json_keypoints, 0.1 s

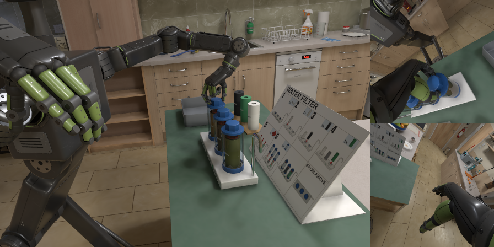R 310 -382 462, 0 0 -100, 100 0 0, 96, tips 15 -12 123, 21 106 124, 4 106 125, -13 107 122, -28 104 102. L 436 379 211, 1 0 -100, 90 43 1, 43, tips 15 -16 125, 23 -74 126, 6 -74 125, -10 -40 66, -21 -39 60. Base. Camera 543 -652 595, -21 88 -42, 98 19 -9
{"right": {"points": [309.8, -382.4, 582.2, 251.6, -382.3, 462.3, 367.6, -382.3, 462.1], "thumb": [14.9, -12.0, 123.1], "index": [21.1, 105.6, 124.2], "middle": [3.9, 106.3, 125.3], "ring": [-12.5, 106.7, 121.6], "little": [-28.2, 104.4, 102.2]}, "left": {"points": [433.9, 379.8, 330.5, 463.9, 392.8, 210.9, 407.2, 366.0, 210.2], "thumb": [14.9, -16.1, 124.6], "index": [23.4, -73.6, 125.6], "middle": [6.0, -73.9, 125.3], "ring": [-9.8, -40.1, 66.0], "little": [-21.5, -38.8, 59.6]}, "base": [0.0, 0.0, 0.000]}

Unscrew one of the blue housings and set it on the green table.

{"right": {"points": [309.3, -382.6, 582.2, 251.2, -382.5, 462.2, 367.2, -382.5, 462.2]}, "left": {"points": [434.1, 380.0, 330.6, 462.3, 393.1, 211.0, 409.0, 366.2, 210.3], "thumb": [14.9, -17.1, 124.6], "index": [23.4, -72.6, 125.6], "middle": [6.0, -72.9, 125.3], "ring": [-9.8, -40.2, 65.3], "little": [-21.3, -38.8, 59.7]}}
